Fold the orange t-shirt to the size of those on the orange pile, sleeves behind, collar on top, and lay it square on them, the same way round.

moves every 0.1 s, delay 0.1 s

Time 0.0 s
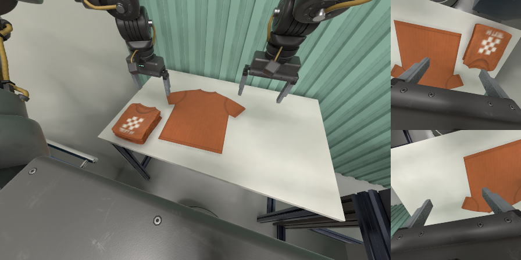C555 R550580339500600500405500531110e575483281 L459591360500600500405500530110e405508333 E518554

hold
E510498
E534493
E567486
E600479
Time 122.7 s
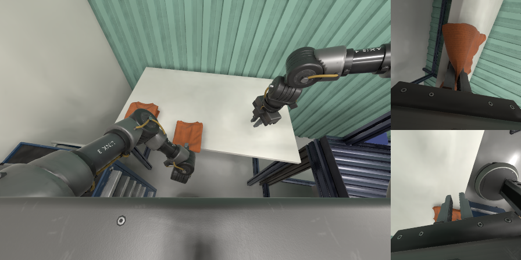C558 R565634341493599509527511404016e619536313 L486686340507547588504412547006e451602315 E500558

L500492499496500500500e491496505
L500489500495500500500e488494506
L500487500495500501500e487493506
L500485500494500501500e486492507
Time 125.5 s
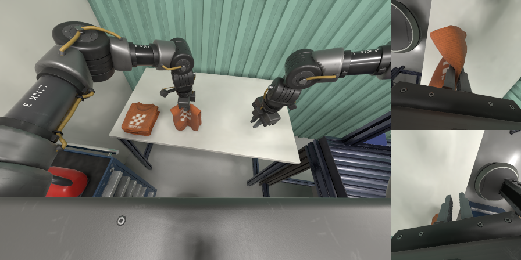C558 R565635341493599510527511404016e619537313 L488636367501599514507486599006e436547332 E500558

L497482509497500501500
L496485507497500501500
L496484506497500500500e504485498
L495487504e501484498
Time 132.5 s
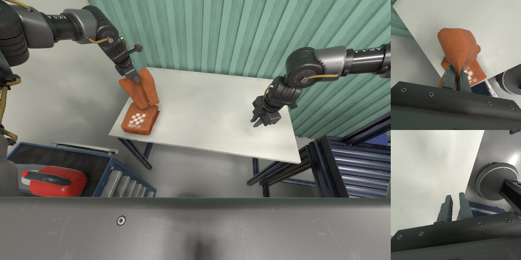C558 R565634341493599509527511404016e619536312 L425621399503595531552525418005e400532324 E500558

L489502507504517505500e491507498
L489503507504517506500e492507498
L490502508504516506500e493507498
L491503506504515506500
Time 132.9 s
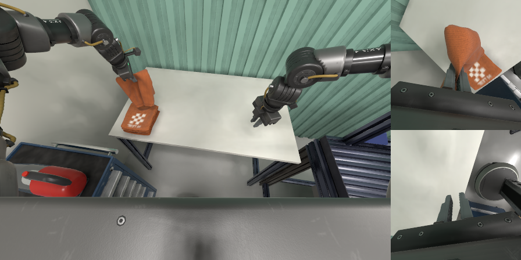C558 R565634341493599510527511404016e619536312 L420622402503593536529533410005e397534323 E500558

L492503506504514505500
L493503505504513505500
L493503504503512505500
L495502504503511504500e495506499
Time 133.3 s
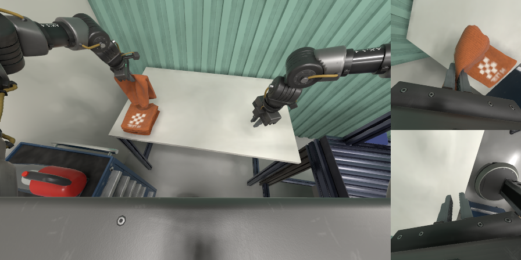C558 R565634341493599509527511404016e619536313 L417624404504592540509539408005e395536323 E500558

L495502504503509504500e494506498
L496502503503508503500e495505499
L497501503502507503500e498501499
L497501502502505502500
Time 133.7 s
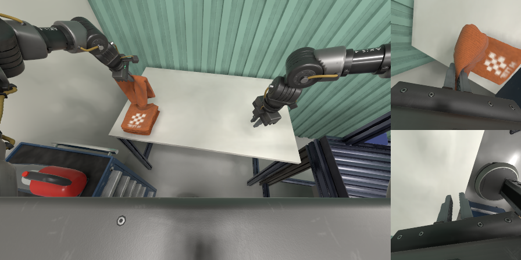C558 R565634341493599509527511404016e619536312 L415625406505590542496543410005e393538322 E500558

L498501501501504502500
hold
hold
hold
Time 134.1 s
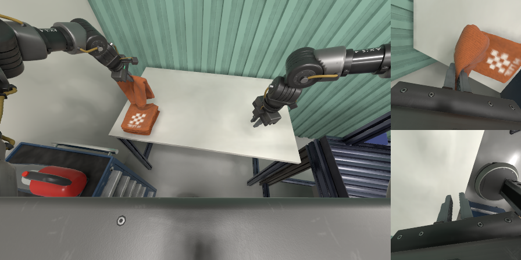C558 R565634341493599509527511404016e619536312 L415625406505590543491543410005e393538322 E500558

L500499500
hold
hold
hold
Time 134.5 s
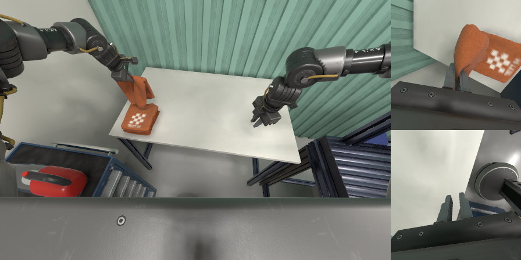C558 R565634341493599509527511404016e619536313 L415625407505590543491543410005e393538322 E500558

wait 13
L500500502501501500500
L501500505502501500500
L501500509503500500500
L502500511504500500500
L502500514506500500500
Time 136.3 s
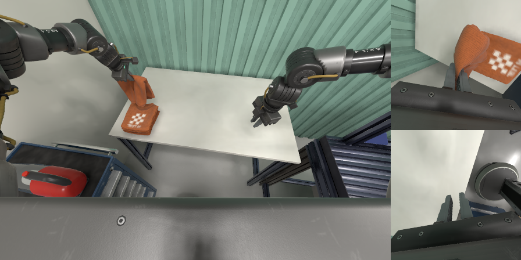C558 R565634341493599510527511404016e619536313 L415625409505589545491546412005e394539323 E500558

L503500516507500500500
L503501518507500500500
L503502518507501499500
L503502518508501499500
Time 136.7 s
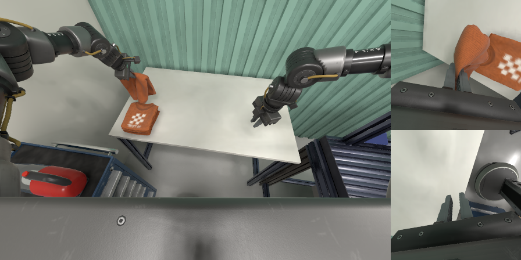C558 R565634341493599510527511404016e619536313 L416626416505585553491553416005e396543324 E500558

L503503518508500499500
L503505517508500499500
L503507517507500499500
L503510516507500500500
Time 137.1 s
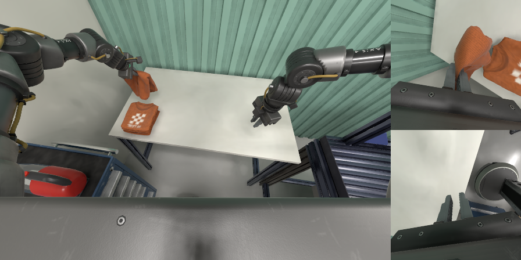C558 R565634341493599509527511404016e619536312 L417627422506580560492561421005e397546325 E500558

L503511514507500500500
L502512510506500500500
L501512507506500499500
L501514505505500499500
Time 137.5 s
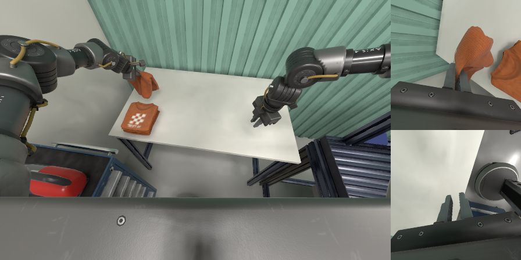C558 R565634340493599509527511404016e619536312 L418632427507574567492567426005e400553326 E500558

L500517503504500499500
L501517503504500500500
L501518502504500500500
L501516501
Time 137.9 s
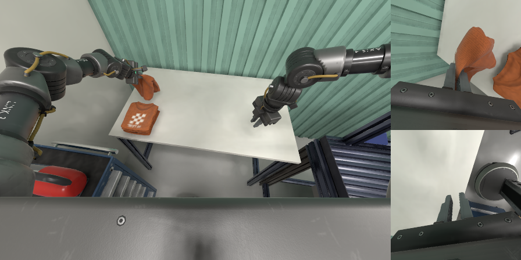C558 R565634341493599510527511404016e619536313 L418638429507570571493571430005e401559326 E500558

L500513500
L500510500501500500500
L500507500
L501504500
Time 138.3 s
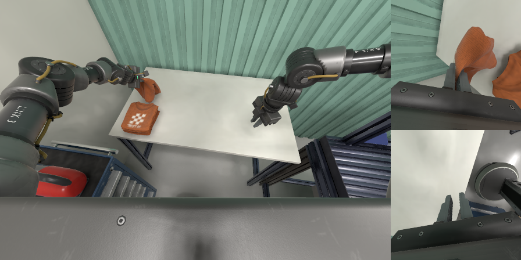C558 R565634341493599509527511404016e619536312 L418644430507569572493573432005e402565326 E500558

hold
hold
hold
hold
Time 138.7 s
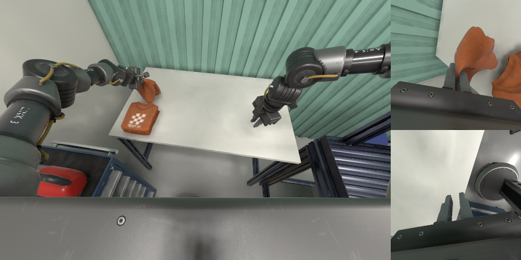C558 R565634341493599509527511404016e619536312 L419645430507568573493573432005e402566326 E500558

hold
hold
hold
hold
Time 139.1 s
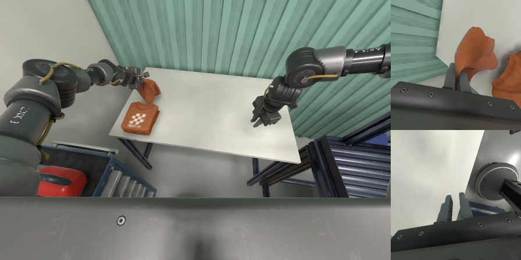C558 R565634341493599509527511404016e619536312 L419645430507568573493573432005e403566326 E500558

hold
hold
hold
hold
hold
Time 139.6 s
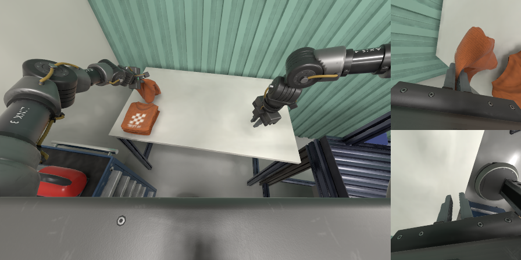C558 R565634341493599509527511404016e619536312 L419645430507568573493573432005e402566326 E500558

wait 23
L500500498501500500500
L499501495
L498501492
L498501490501500500500
L498502487502500499500
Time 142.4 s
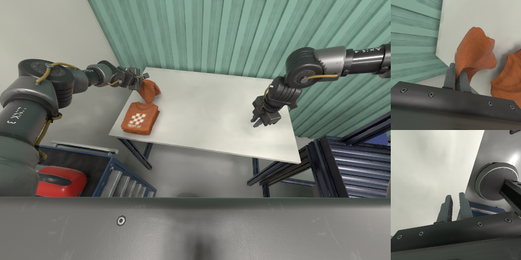C558 R565634341493599509527511404016e619536312 L418645428507568573493573432005e399565324 E500558

L498503485502501499500
L497504484502501499500
L497504484502500500500
L497505483502500500500
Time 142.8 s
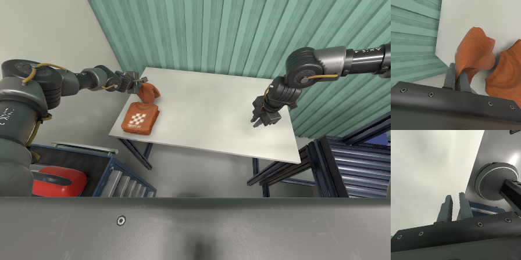C558 R565634341493599509527511404016e619536313 L417646422508566575493575434005e392564321 E500558

L498505483
L498506483502500500500
L497506483502500500500
L497507483
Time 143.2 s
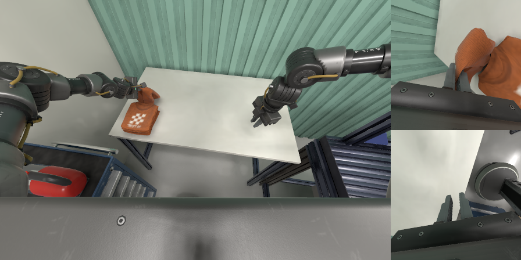C558 R565634341493599509527511404016e619536313 L416648416508565576493576436005e388564319 E500558

L496508483502500499500
L497509483
L497510483
L498509483501500500500
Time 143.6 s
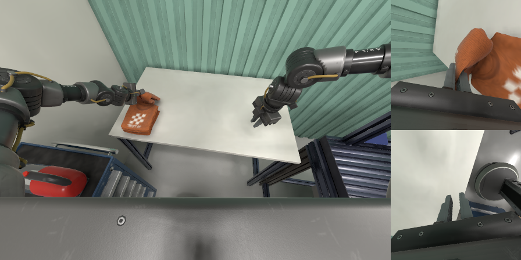C558 R565634341493599509527511404016e619536313 L415652408508563577494578438005e382565315 E500558

L497510482
L497511481501500500500
L497511481
L497510483501500500500
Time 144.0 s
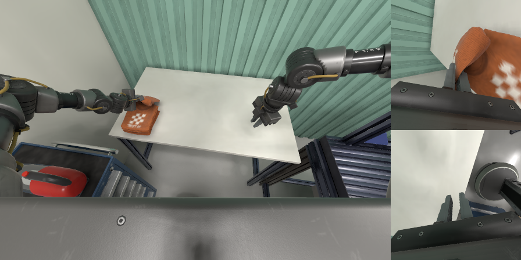C558 R565634341493599509527511404016e619536312 L414656402508562578494578438005e379567313 E500558

L498508487
L499506490
L499505492
hold
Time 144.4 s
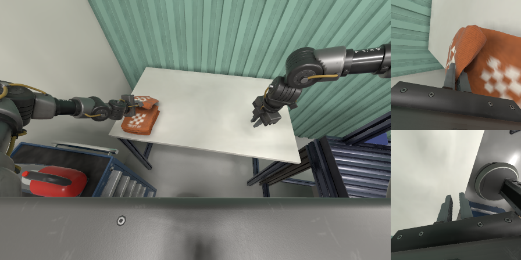C558 R565634341493599509527511404016e619536312 L413659396508561578494579439005e376569310 E500558

L500501498
hold
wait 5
L500501498
L500502496
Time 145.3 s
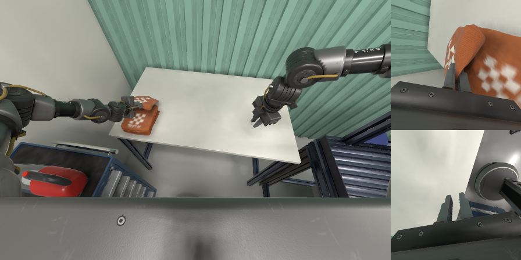C558 R565634341493599509527511404016e619536312 L413660395508561578494579439005e376569310 E500558

L499504492
L499504490
L499506487500501500500
L499507486
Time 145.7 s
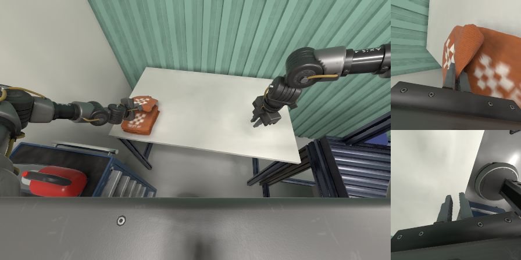C558 R565634341493599509527511404016e619536312 L413662392509562578494579439005e375570309 E500558

L498508485
L498507485499500500500
L498507484
L498506485499500501500
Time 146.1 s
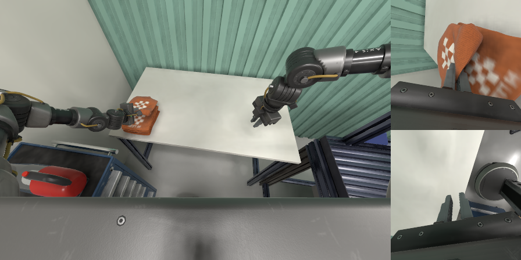C558 R565634341493599509527511404016e619536312 L412665387509562578493578438005e373571307 E500558

L498506485499500501500
L498505486498500500500
L498506485498500500500
L498506486498500500500
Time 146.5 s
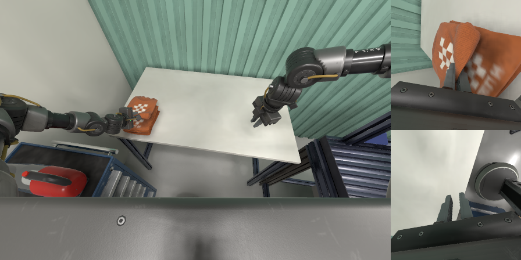C558 R565634341493599509527511404016e619536313 L411667381508564576493577436005e371572305 E500558

L499505487498500500500
L499504489498500500500
L499503492
L499502494499500500500
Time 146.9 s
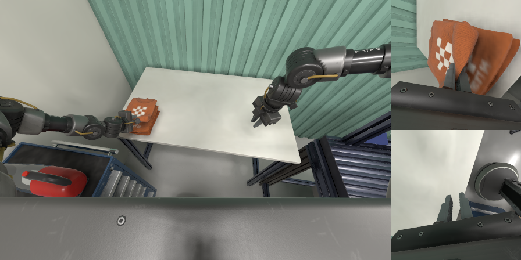C558 R565634341493599509527511404016e619536313 L411669376508566575493575434005e369572303 E500558

L500501496499500500500
hold
L500499500
hold
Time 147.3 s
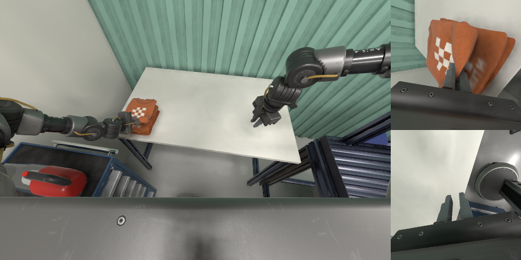C558 R565634341493599509527511404016e619536313 L411669375508567574493575434005e369572303 E500558

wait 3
L500500499
L500501497
L499501495
L499501494
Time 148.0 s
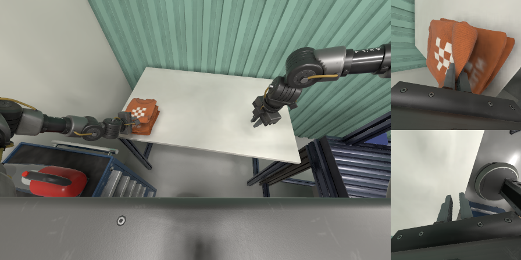C558 R565634341493599509527511404016e619536312 L410670374508567574493574434005e369572303 E500558

L499501494
L500502494
L499502494500500501500
L499501494
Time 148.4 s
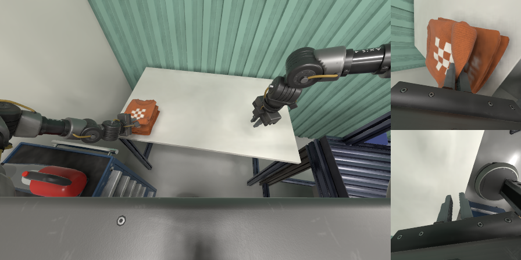C558 R565634341493599509527511404016e619536313 L410670372508567574493574434005e368573302 E500558

L499501493
L499501493e495505493
L499502494e495506492
L500501495
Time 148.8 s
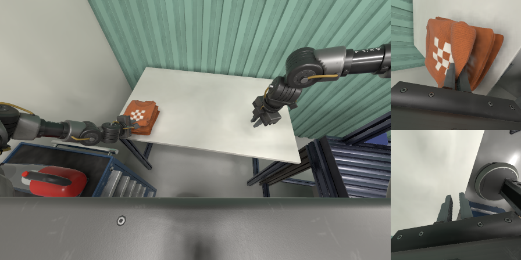C558 R565634341493599509527511404016e619536312 L410671370507567574492574434005e366573300 E500558

hold
hold
hold
L500497503500500500540
L501493506500500500540
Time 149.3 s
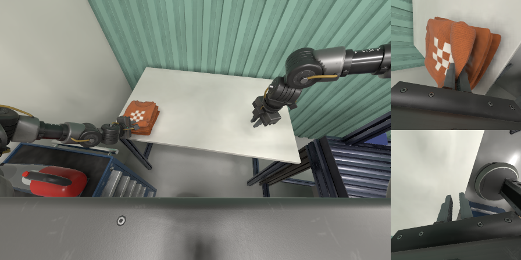C558 R565634341493599509527511404016e619536313 L410671369507567574492574434005e366575299 E500558

L501490508500500499540
L501490508499500499540
L501490509499499500540
L501491508500499500532
